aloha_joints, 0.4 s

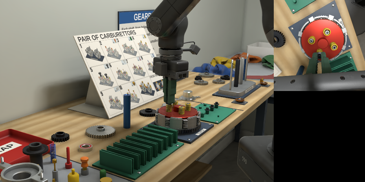R joints 41 32 105 0 43 113, 317 -307 94, 0 0 -100, -46 89 0, 8. Torso joints 499. Base. Camera 544 720 394, -12 -96 -26, -99 12 1
[0.708, 0.558, 1.836, -0.006, 0.748, 1.965, 0.08, 0.499, 0.000, 0.000, 0.000]

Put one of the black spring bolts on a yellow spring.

[0.710, 0.557, 1.839, 0.001, 0.741, 2.898, 0.00, 0.499, 0.000, 0.000, 0.000]
